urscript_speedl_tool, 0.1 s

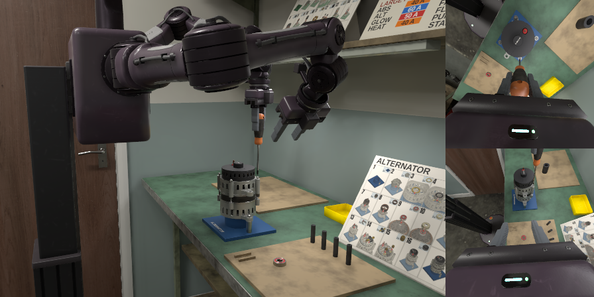R 157 127 927, -29 71 65, 91 0 41, 50. L 116 139 1220, 0 100 0, 53 0 85, 32. Base. Camera 494, 0 17 99, 100 0 0

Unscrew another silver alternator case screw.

speedl(in_tool([0.000, 0.000, 0.000, 0.00, 0.00, 0.00]), a=5) # right
rq_move(140) # right
speedl(in_tool([0.000, 0.000, 0.000, -0.01, -0.04, 2.04]), a=5) # left
rq_move(201) # left
set_base([0.000, 0.000, 0.00])
